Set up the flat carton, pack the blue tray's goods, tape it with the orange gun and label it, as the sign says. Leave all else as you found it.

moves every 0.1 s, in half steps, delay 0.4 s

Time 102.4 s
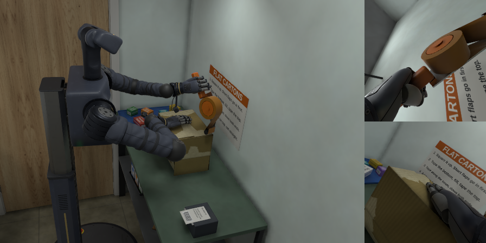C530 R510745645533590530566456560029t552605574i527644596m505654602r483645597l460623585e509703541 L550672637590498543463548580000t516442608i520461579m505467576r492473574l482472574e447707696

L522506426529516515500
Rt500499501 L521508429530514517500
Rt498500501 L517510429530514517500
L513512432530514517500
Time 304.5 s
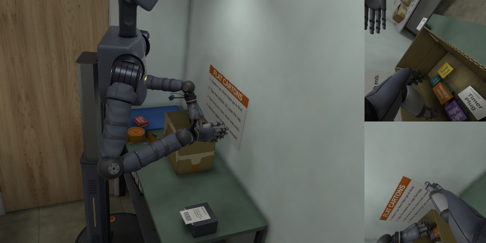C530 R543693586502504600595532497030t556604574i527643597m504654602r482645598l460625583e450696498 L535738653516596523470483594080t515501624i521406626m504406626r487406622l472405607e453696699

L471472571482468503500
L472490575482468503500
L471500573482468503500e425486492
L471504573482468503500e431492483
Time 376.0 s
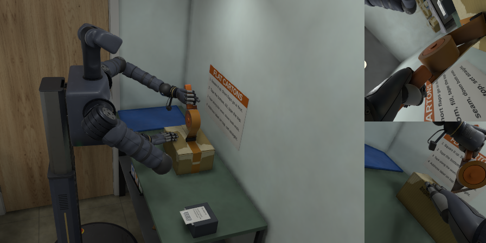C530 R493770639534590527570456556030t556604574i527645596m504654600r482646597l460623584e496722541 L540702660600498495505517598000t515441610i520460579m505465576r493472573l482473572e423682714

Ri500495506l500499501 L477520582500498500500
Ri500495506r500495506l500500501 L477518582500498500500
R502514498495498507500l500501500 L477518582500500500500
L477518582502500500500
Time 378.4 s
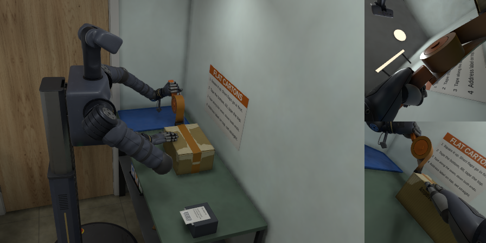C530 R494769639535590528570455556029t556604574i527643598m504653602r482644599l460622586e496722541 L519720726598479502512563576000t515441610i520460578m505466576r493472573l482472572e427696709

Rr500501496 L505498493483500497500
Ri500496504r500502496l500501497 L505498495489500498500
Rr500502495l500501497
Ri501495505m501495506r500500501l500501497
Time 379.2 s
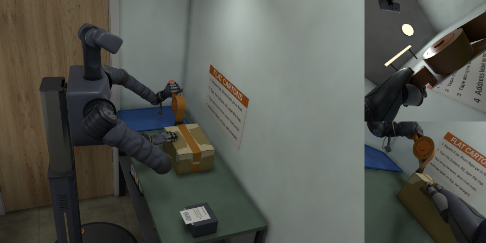C530 R494770639534590528570456556030t556604574i526644596m504654601r482647594l460622586e496722541 L520719724596474505516572567000t515442610i520461578m505465576r492471574l482471573e427698708

Rm501495506l499501496 L505530495
Rm501495507l500499501 L507526493
R502512498m501494507r500499502l500499503 L506524491492498500500
L506516491
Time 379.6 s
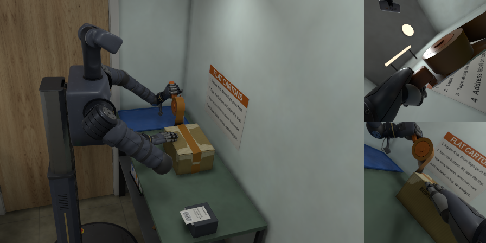C530 R494770639534590528570456556030t556604574i527644596m504654601r482646596l460623585e496722541 L520721724596474504517572567000t515442610i520461578m505465576r492471574l482471574e429700707

Rm501495506r501498502l501498503
Rm501494506r501499501l500500501
Rm502493507l500501500
Rm502492508r500498502 L505500493494498499500
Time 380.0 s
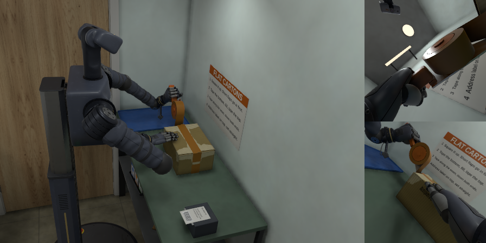C530 R493770639534590528570456556030t556604574i527644596m504654601r482646596l460623584e496722541 L520727723596474504517573567000t515442610i520461578m505465576r492470574l482470574e432705704

Rm501493507 L508494486503498504500
Ri501494506m501493507 L510486480513498506500
Rr500498503 L511482475518498507500
L511480473520498508500
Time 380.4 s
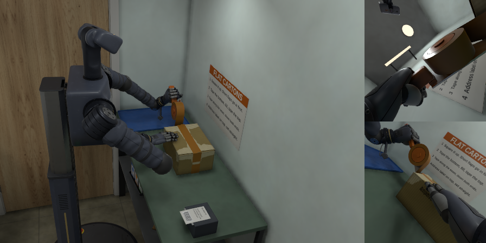C530 R494769639534590528570456556030t556604574i527644596m504654601r483646596l460623585e496722541 L520728723596474504517572567000t515442610i520461578m505465576r492470574l482470574e432706703

Rr500497503 L512476467522500510500
Ri500495506 L515472460522500510500e476446525
Rm501493507r500497503 L514470457524500510500e474448521
Rr500498502 L512470457524500510500
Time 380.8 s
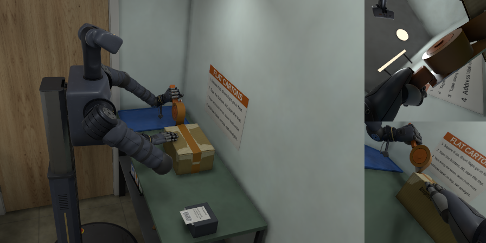C530 R494769639534590528570456556029t556604574i527643597m505654601r482646597l460623585e496722541 L521726719597477502514564575000t515442610i520461578m505465576r492470574l482471574e429700707

Rm501493508 L509480472513502506500
R500514498
Rm500493508
Rr500497503
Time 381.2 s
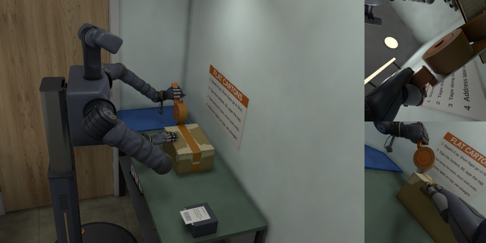C530 R494769639534590528570456556029t556604574i527643597m505653602r483645597l460623585e496721541 L524720711599483499510550586000t515442610i520461578m505465576r492470574l482471574e423690712

hold
Rm501493507 L500498500488502492500
Ri500495505r500497503 L498498502481506485500
Rr500497504 L500498502484504489500
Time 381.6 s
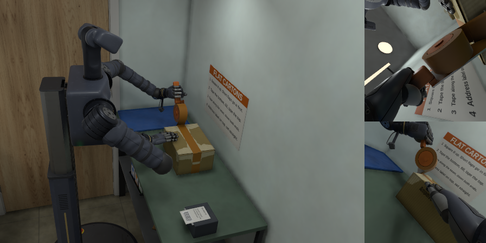C530 R494769639534590528570456556030t556604574i527643597m505654602r482645597l460623585e496721541 L525718707599486497509543590000t515442610i520461578m505465576r492470574l482471574e421686713

hold
L505496495491500498500
hold
Lr500499496
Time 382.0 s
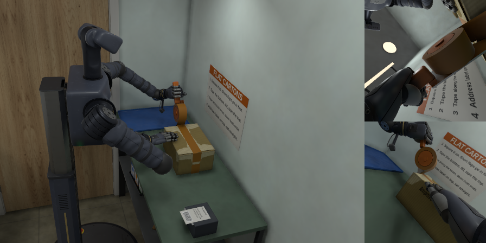C530 R494769639534590528570456556029t556604574i527643597m504653602r482645597l460623585e496721541 L524718708598480495514547587000t515442610i520461578m505465576r492470574l482470574e423689712

R502508498 L502496500
R505476495493500507500i501496505 L495494517496500503500
R513444493491500508500e528470497 L490492533500502510500
R528438488491498508500i501500500m500498503r500500499e537460491 L492498520496508519500
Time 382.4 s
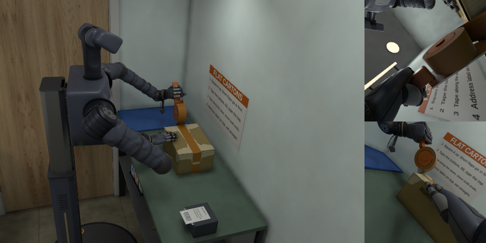C530 R494769639534590528570456556029t556604574i526643597m504653602r482645598l460623585e496721541 L524718708598479494516548587000t515442610i520461578m505465576r492470574l482470574e424690712

R538452484492498510500i500503496m499505495r500502497e537460481 L495508497491514528500
R543462479490496512500m499506494r500503497 L496512480490518533500
R545464479490494512500i499503497 L497512476492518534500
R543464479492492512500m500502497 L497514474492518534500
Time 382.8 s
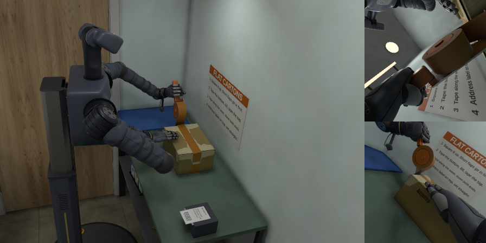C530 R495764639532591525571459557025t556604574i527640601m505647608r482642601l460623585e499719540 L524717711598482493515547587000t515442610i520461578m505465576r492470574l482470574e423689712

R537464481492490514500 L495514474492518534500
R531466482494488513500 L492516471493516536500
R527468482496486513500 L492514467493516536500
R525470483497486515500 L491516463495516536500
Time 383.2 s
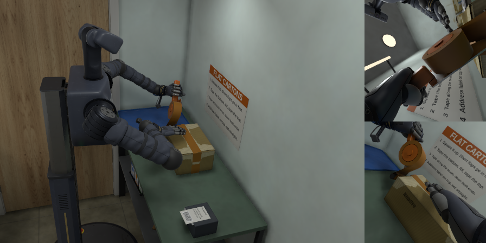C530 R504755635524595520572469562029t556604574i527643597m504653603r482645597l460623585e506710535 L523721709598503481514554583000t515442610i520461578m505465576r492470574l482470574e422685713

R525472483499486515500e518458468 L488518462495516536500
R523474483500486512500 L488518458495516536500
R519474484502484512500 L487520452495516536500
R520476486503484514500 L486520448495516538500e506484501
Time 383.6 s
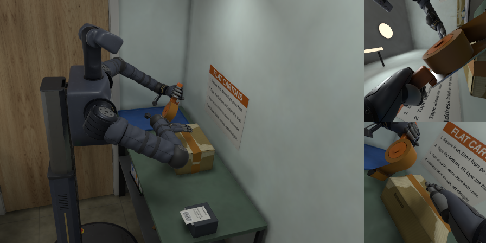C530 R510748631513598517569479569029t556604574i527644597m504653602r482645598l460623585e512702528 L521725702591526469510561579000t515442610i520461578m505465576r492470574l482471574e422683714

R522476486503484514500 L481522445497516537500e506482501
R521478484504486511500 L480522437497514537500
R519482482508486511500 L476526429497512539500
R519482482510486510500 L472526420499512539500
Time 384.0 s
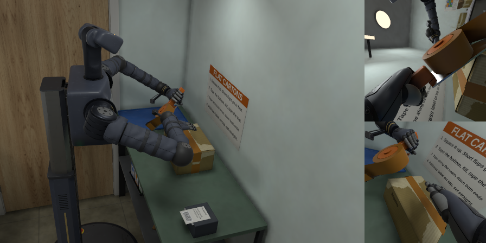C530 R515742628501598517562486577029t556604574i527644597m504653602r482645598l460623585e515694520 L519731692578546457504564576000t515442610i520461578m505465576r492470574l482471574e422680714

R522482479510486510500 L471526412501510538500
R524484479512486510500 L469526406501506536500
R526488477514488508500 L467526405503502536500
R525492473516490507500 L465526403503498534500
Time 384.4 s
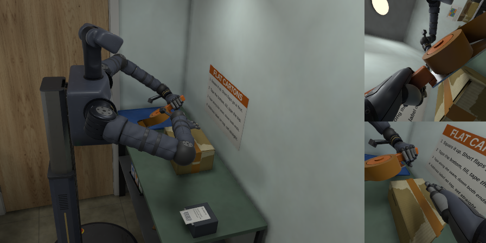C530 R519737625490597520554488583029t556604574i527644597m504653602r482645598l460623585e516688514 L514737679558564450494565576000t515442610i520461578m505465576r492470574l482471573e423678714

R527494470517492505500 L464526401502492530500
R526498468519494502500 L466524401503484528500e510494500
R526502466518496500500e484514460 L468524406503476526500e508502498
R529506462518498500500e480520459 L472522420502470520500
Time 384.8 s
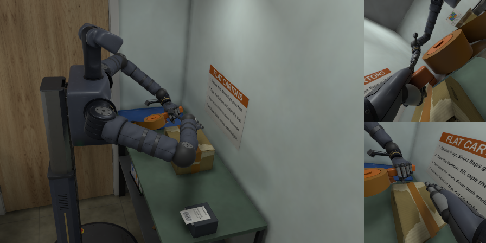C530 R524734621481594527546484587029t556604574i527644597m504653602r482645598l460623585e516685506 L507744659537577449481560577000t515442610i520461578m505465576r492470574l482471573e424677714

R526510458520500498500 L474520438499466516500
R521514461517504495500 L479516457499470515500
R516512468513504495500 L482514471498474511500
R515510471511504496500 L485512476498476509500
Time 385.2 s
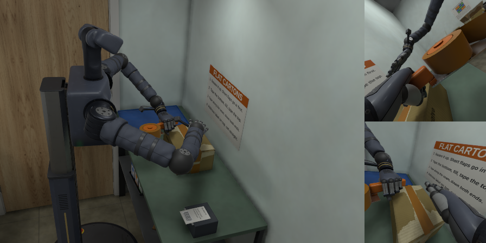C530 R529733614478589539543473586029t556604574i527643597m504653602r482645598l460623585e513686497 L499750638527585454461553576000t515442610i520461578m505465576r492470574l482471573e425677714

R514512469509506494500 L484512483498476509500
R512514465509506494500 L487510486495474507500
R509516464511508492500 L488510488495472507500e453554479
R510518457513510491500 L484512493496468509500e452550475
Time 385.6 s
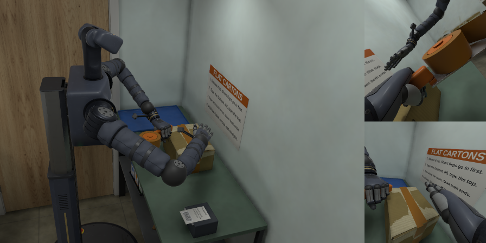C530 R535735607481584550543461582029t556604574i527644597m504653602r482645598l460623585e507693489 L495754627528588461441548565000t515442610i520461578m505465576r492470574l482471573e420686713

R513520453512510489500 L485512495495464507500e443554470
R509522451510512490500 L482516500495462507500
R505522450510512488500 L481514506493462507500
R502520449508514488500 L480514510493464507500
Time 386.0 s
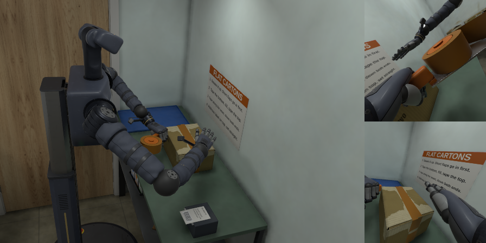C530 R538738600487581557545453576029t556604574i527643597m504653602r482645598l460623585e501700483 L492758624530589465427545551000t515442610i520461578m505465576r492470574l481471573e410699709

R502522449508514488500 L478516512493464507500
R501522451508514486500 L478516514493462507500
R498524449506514487500 L477516517495462507500
R496520448506516489500 L475514519495464507500
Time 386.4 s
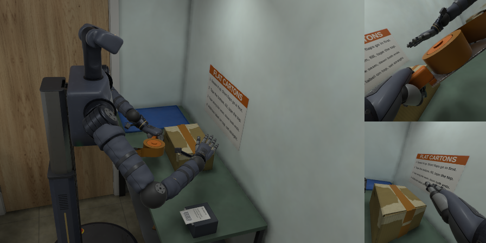C530 R540742590499576564547443568029t556604574i527644597m504653602r482645598l460623585e489709475 L489761625534590471413542528000t515442610i520461578m505465576r492470574l481471573e397710702

R492518447504516489500 L474514521493464505500
R488518447504516487500e427528490 L472514524495464505500e450516455
R488516449504516487500e424530496 L470514526495462507500e454514454
R488518447502516489500 L470514526495462505500e456510454
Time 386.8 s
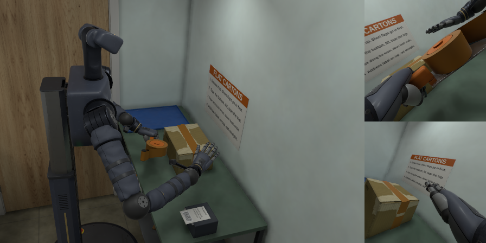C530 R541747579513572568548436560029t556604574i527643597m504653602r482645598l460623585e475718471 L484765629536591478407537501000t515442610i520461578m505465576r492470574l481471573e385717693

R488516447502516489500 L469514528497464505500e458508453
R484514448502516487500 L467514531497464505500e461504455
R482512449502516487500 L468514533497462505500e463504454
R479510447500516490500 L464514534497462507500e465504454
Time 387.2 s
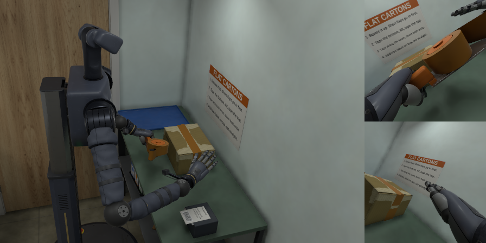C530 R540751567528568568549429551029t556604574i527644597m504653602r482645598l460623585e458725469 L478768634537592486409532475000t515442610i520461578m505465576r492470574l481471573e374720684

R478508447500516490500 L464512534499464506500e466502454
R478506447500516490500 L462512534499464504500e469498455
R476506448500516490500 L462512536501462504500e473500456
R474504448500518492500 L461512538501462506500e477502458
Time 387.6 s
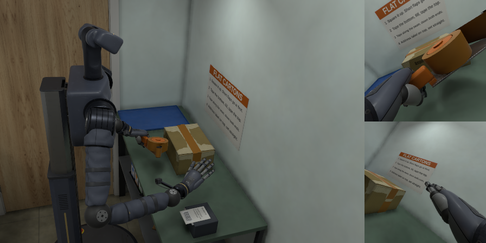C530 R537753555541564564548424544029t556604574i527644597m504653602r482645598l460623585e441731472 L472772641536593494418528450000t515442610i520461578m505465576r492470574l481471573e366721674

R472500450500518492500 L461510538501462506500e479502457
R470498451500516492500 L459510539503464506500e482500459
R470498451500516492500 L457510539505464505500e484500458
R470496453501516494500 L457510539505464505500e486502460
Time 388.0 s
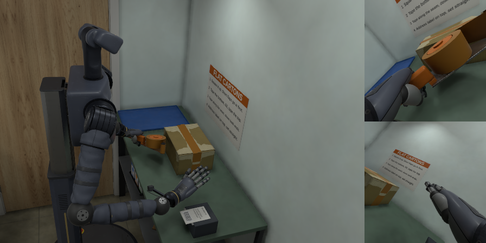C530 R533755543554561559547421539029t556604574i527643597m504653602r482645598l460623585e424733477 L463775649531595504434525429000t515442610i520461578m505465576r492470574l481471573e359722664

R470494453501516494500 L457508539507464505500e490504461
R468492453501516494500 L455508539509464504500e493504463
R466488454501516494500 L453508540509464506500e495504464
R467488456499516496500 L453506540509464506500e499506465
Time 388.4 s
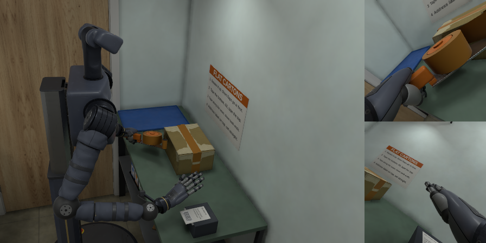C530 R527754532564557551547418532029t556604574i527643597m504653602r482645598l460623585e410734484 L454778658524596514455523414000t515442610i520461578m505465576r492470574l481471573e355722655

R465486458499514496500 L453506540511464506500e502508467
R465484458501514496500 L453506540514466508500e504510469
R465482458501514496500 L453506540514466508500e507512472
R466480460502516498500 L452506538514466508500e509512474
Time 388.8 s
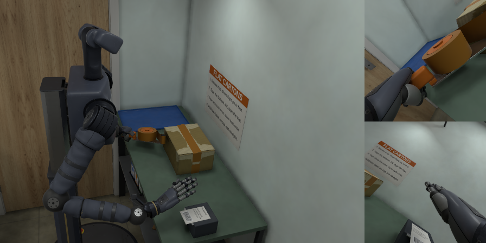C530 R520752521573553543547415526029t556604574i527643597m504653602r482645598l460623585e399732491 L443781667513596525478527406000t515442610i520461578m505465576r492470574l481471573e354723647

R469482465502514498500 L458504535514470508500e510512480
R482490481 L475500519
L495498505504496499500
R502500498
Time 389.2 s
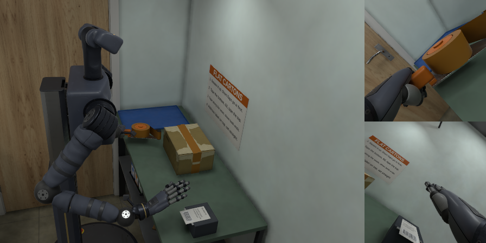C530 R513749512578551535547414521029t556604574i527643597m504653602r482645598l460623585e389729497 L433783677499594535500535406000t515442610i520461578m505465576r492470574l481471573e354725641

hold
L500496498503500495500
hold
R498500500
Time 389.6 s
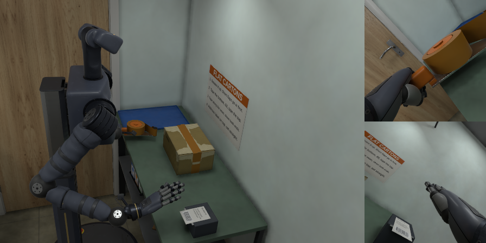C530 R509746507581550531547413518029t556604574i527643597m504653602r482645598l460623585e385727501 L426783682490591540511541409000t515442610i520461578m505465576r492470574l481471573e356727638

R498500500
hold
L500498500501500496500
hold
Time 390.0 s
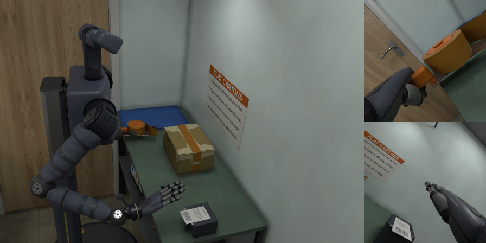C530 R509746507581550531547413518029t556604574i527643597m504653602r482645598l460623585e385727501 L426783681491591541512542410000t515442610i520461578m505465576r492470574l481471573e356727638

hold
L502512498501504496500
L501532496503508495500
L501542494505512495500
L501542494505512493500
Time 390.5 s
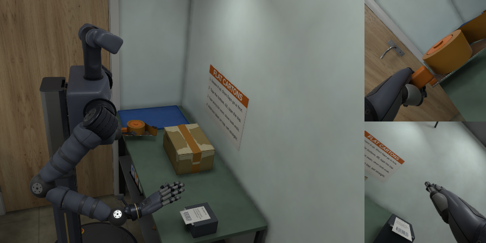C530 R509746507581550531547413518029t556604574i527643597m504653602r482645598l460623585e385726501 L426783682492591541512542410000t515442610i520461578m505465576r492470574l481471573e356727638

L501534496
L500522498
L500510498
hold
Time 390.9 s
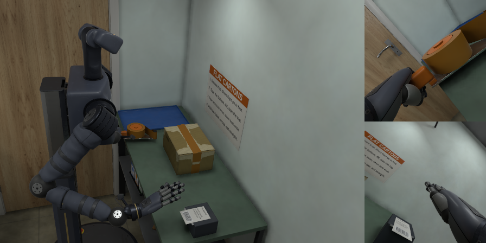C530 R509746507581550531547413518029t556604574i527643597m504653602r482645598l460623585e385726501 L427789681495590543508543410000t515442610i520461578m505465576r492470574l481471573e356727638

hold
hold
hold
hold
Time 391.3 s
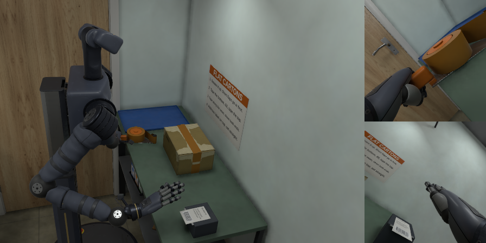C530 R509746507581550531547413518029t556604574i527643597m504653602r482645598l460623585e385726501 L427795681498590544506544410000t515442610i520461578m505465576r492470574l481471573e357728638

hold
L498498498
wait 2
Lt496485490i500503499m501501501r500500502l501500502
Lt486516504i500500504m501497508r499497508l500496507
Lt487517503i501497507m501497508r499497508l499497507
Lt484522505i501497507m501497508r498497509l498496507
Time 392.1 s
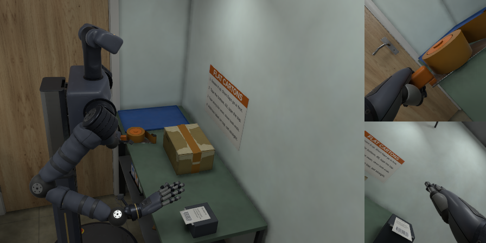C530 R509746507581550531547413518029t556604574i527643597m504653602r482645598l460623585e385726501 L427795680498590544506544410000t515442610i520461578m505465576r492470574l481471573e356728638

Lt486527506i501496507m500496508r498496508l498495507
L500504500500502502500t491525506i501495507m500496508r499495508l498495507
Lt495521504i500495507m500495508r499495508l499494507
L500502500t497517503i500494507m500495508r500494508l500494506
Lt497514502i500494507m500494508r500494508l499493506
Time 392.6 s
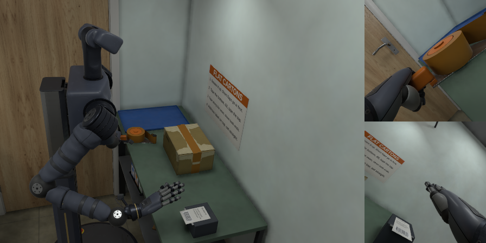C530 R508746507581550531547413518029t556604574i527643597m504653602r482645598l460623585e385726501 L427795680498590544506544410000t502458613i521459584m505463583r491467582l480468581e356727638

Lt497513501i500493507m500494508r500493508l499493506
Lt497513499i501493506m500493508r499493507l498493506
Lt498511498i500495505m499493507r499492507l497493505
Lt498509498i499506501m500506500r500505501l500502501
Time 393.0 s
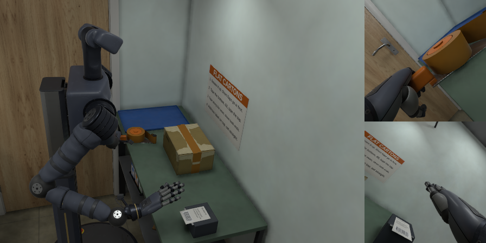C530 R508746507581550531547413518029t556604574i527643597m504653602r482645598l460623585e385726501 L427795680498590544505544410015t494485620i521453593m505458593r489462593l478461589e356727638

Li499506501m500496505r499492506l496492504
Li500497504m500491507r500491506l495492504
Lt500501500i500492506m500492507r500491506l494492504
Lm500491506r500490505l495491503
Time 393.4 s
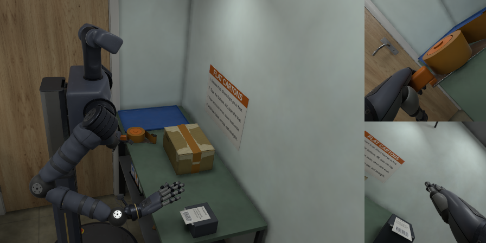C530 R508746507581550531547413518029t556604574i527643597m504653602r482645598l460623585e385726501 L427795680498590544505544410039t490502621i522445601m505450603r489453602l476453597e356727638

Li500496504m500490506r499490505l496492503
Li500498503r499490505l497493502
Li500498503m499489505r499489504l499496502
Li500498503m499492504r500491503l500497502
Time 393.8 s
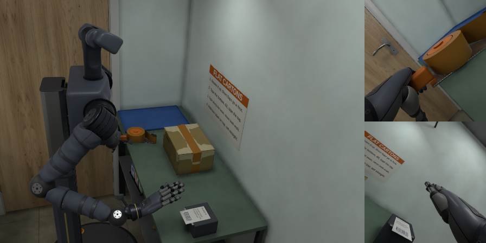C530 R508746507581550531547413518029t556604574i527643597m504653602r482645598l460623585e385726501 L427795680498590544505544410048t488507619i521445605m505444610r489445609l470445601e356727638

Li500498503m499493503r500492503
Li500498503m500496503r500495502l500497502
Li500498503m500497503r500496502l500497501
Li500497503m500497503r500496502l500496501
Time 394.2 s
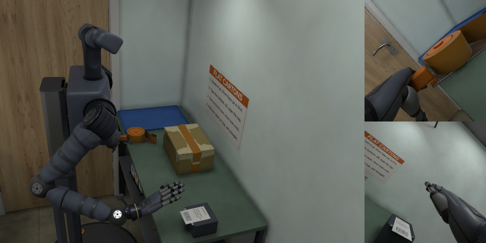C530 R508746507581550531547413518029t556604574i527643597m504653602r482645598l460623585e385726501 L427795680498590544505544410055t489507619i521441610m505433616r488434615l466437604e356727639

Lt519495505i500484509m500481504r500481503l502486504
Lt525501505i500461511m500475504r500473503l506467498
Lt521506503i500463508m500474503r500473501l505469496
Lt511508500m500483500l504481494
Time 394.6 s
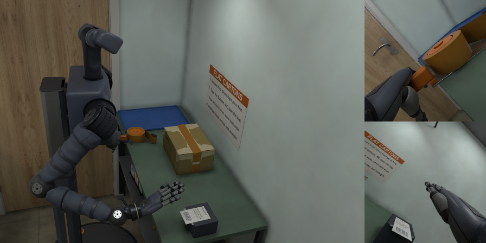C530 R508746507581550531547413518029t556604574i527643597m504653602r482645598l460623585e385726501 L427795680498590544505544410060t489507619i521438614m504425621r488425618l465433606e356727639

Li500491497l503491495
Ll502495497
L500502500498500500500t501501500l501497498
L501496494487502498500l500499499e491490514
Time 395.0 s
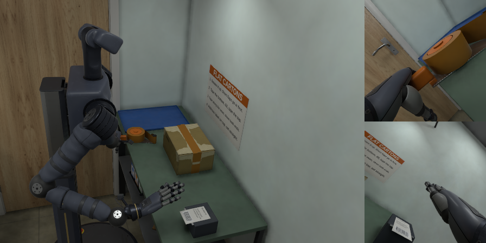C530 R508746507581550531547413518029t556604574i527643597m504653602r482645598l460623585e385726501 L427795680498590544505544410096t512510624i521399626m504398626r488396622l470401605e356727639

L502490489477504496500
L502482487475506497500l500499500
L501476485479504498500
L501466484487502498500
